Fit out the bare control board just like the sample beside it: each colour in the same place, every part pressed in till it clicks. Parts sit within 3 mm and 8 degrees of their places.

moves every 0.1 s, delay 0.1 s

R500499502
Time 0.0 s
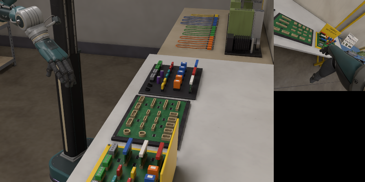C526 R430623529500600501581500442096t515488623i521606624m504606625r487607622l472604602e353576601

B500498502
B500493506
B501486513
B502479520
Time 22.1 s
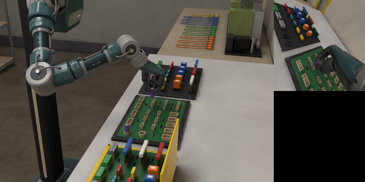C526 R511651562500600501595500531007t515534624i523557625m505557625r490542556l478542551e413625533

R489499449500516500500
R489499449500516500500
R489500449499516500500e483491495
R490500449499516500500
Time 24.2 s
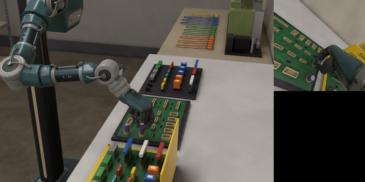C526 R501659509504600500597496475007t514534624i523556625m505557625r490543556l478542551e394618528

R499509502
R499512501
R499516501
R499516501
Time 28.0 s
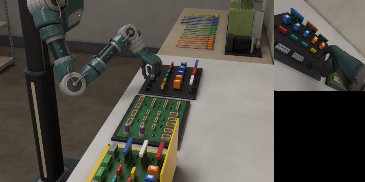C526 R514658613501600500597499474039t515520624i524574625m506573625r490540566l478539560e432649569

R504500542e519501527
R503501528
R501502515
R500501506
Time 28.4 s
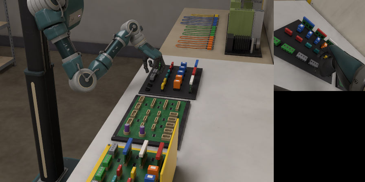C526 R515658628500600500597500474039t515520624i524574625m506573625r490540566l478539560e440650581

hold
hold
R499507502t500503500i500498500m500498500
R499513502t500505500i500496500m500496500
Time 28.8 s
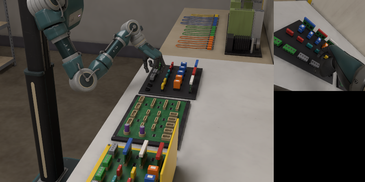C526 R516659629500600500597500474039t515520624i524574625m506573625r490540566l478539560e441650582

R499514502i500496500
R499511501t500504500i500496500m500496500
R499506501t500504500i500496500m500496500
Ri500496500m500496500
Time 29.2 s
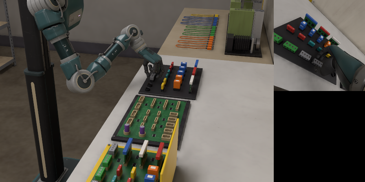C526 R515664629500600500597500474030t515524624i524569625m506569625r490540566l478539560e438651582

Rt500504500i500496500m500496500
Rt500504500i500496500m500496500
Rt500504500i500496500m500496500
R499499501t500504500i500495500m500496500
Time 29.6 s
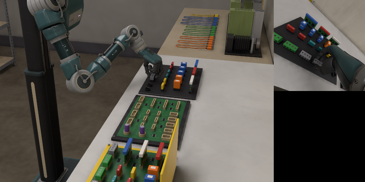C526 R515664629500600500597500474020t515529624i524564625m506564625r490540566l478539560e438651582

R499494501t500504500i500495500m500496500
R499486501t500499500i500495500m500498500
R499475498t500506498i500498499m500498499l501500499
R497469492t501513496i499496498m500496498r500500497l501500498e514491494
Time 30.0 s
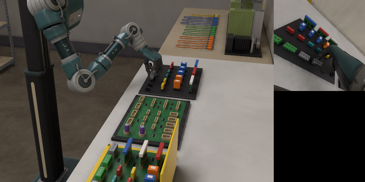C526 R515660629500600500597500474016t515529625i524560626m506561625r490540566l478539560e439651582

R494472480t502520494i499495497m500494497l501500497e511486475
R491480467t502517495i498493498r500500497e501487464
R488489456i498492498m499492497r500500497l501500497e486493462
R486496451i498491497r500500497e474496462
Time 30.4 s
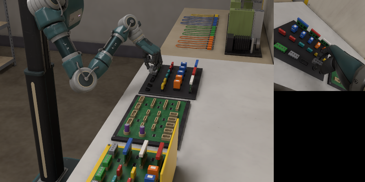C526 R513650618500600500597500474013t515533624i524561625m507561625r490540563l479539557e442646573

R486499450i499491497l501501498
R487500450r500501497l500500498
R487500449
R487500449r500501497l500500498
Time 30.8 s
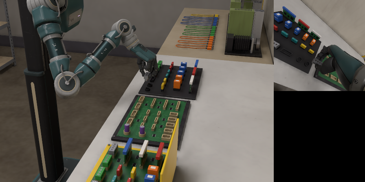C526 R508649598500600500597500474013t515533624i523560625m506561625r490540560l479539554e430644557

R487500450
R486500450
R486499450r500501499l500501499
R487499449
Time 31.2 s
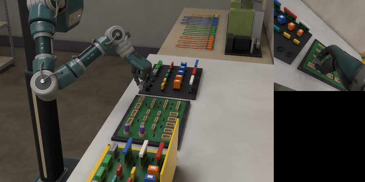C526 R501650572500600500597500474013t515533624i524560625m506561625r490541557l479539552e413637544

R487500449
R487500450r499501499l500501499
R487502451
R487507451
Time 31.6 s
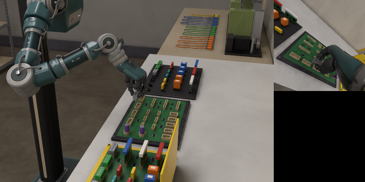C526 R496650553500600500597500474013t515533624i524560625m506561625r490542557l478541551e398627534

R488515455
R490520462
R493519476
R496513488
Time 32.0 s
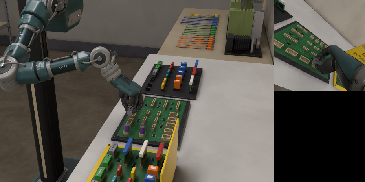C526 R491657531500600501597500474013t515533624i524560625m506561625r490542556l478541551e386620531

R498506496
hold
hold
hold
R499500501499500498500
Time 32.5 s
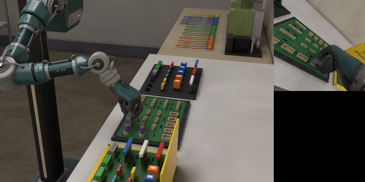C526 R490659529500600500597500474013t515533624i524560625m506561625r490542556l478541551e385620532

R498501501498499496500
R498502501
R499502502
R500503502
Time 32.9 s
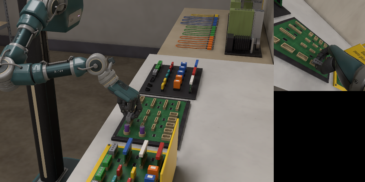C526 R490660529503600499597496475013t515533624i524560625m506561625r490542556l478541551e382621533

R500503501
R499503501
R499503502
hold
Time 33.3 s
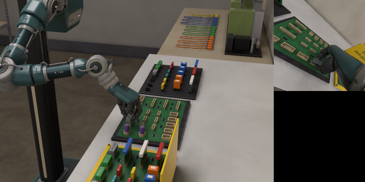C526 R490661529503600499597496475013t515533624i524560625m506561625r490542556l478541551e382621533

hold
hold
hold
R500500501t501519493i498490496m500490495r500501500
Rt503530487i497484494m500485493
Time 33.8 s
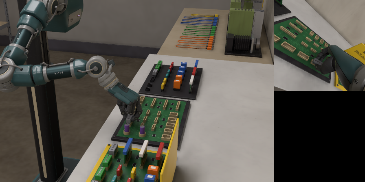C526 R490662529503600499597496475013t515533624i524560625m506561625r490542556l478541551e382622533

R499501501t503532485i497483493m499484492
R499502501t504533485
R499503501i498483493l500501500
R499505501m500484492
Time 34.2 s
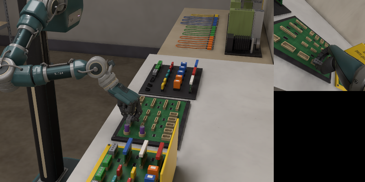C526 R490663529504600499597496475012t514533624i522560625m505560625r490543556l478541551e382622534

R499510501
R499514501
R499514501
hold
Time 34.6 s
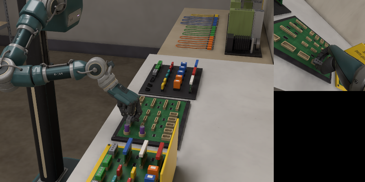C526 R490663529505600498597495475011t515533624i523560625m505560624r490543556l478542551e382622534

R500508501
R499502501
R499500501
R500498501
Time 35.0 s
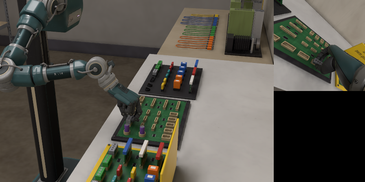C526 R490663529504600498597496475012t515533624i523560625m505560624r490543556l478542551e382622534

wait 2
R499498501
Rt503526490i498487496m500488495
R500499501t501509498i500496499m500496499
Rt500499500i500501500m500501500
R499495501t500499500
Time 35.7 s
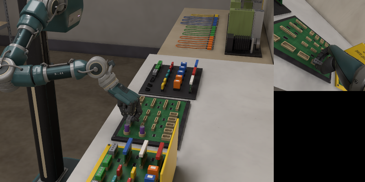C526 R490663529503600499597496475013t515533624i523560625m506561625r490543556l478542551e382622534

R499489502t500499499i500502499m500502499
R499486502t500498499i500502499m500502499
R500488505t500494500i500506500m500506500r500499501l500499501
R503493513t500489501i500511501m500511501r500500503l500500503
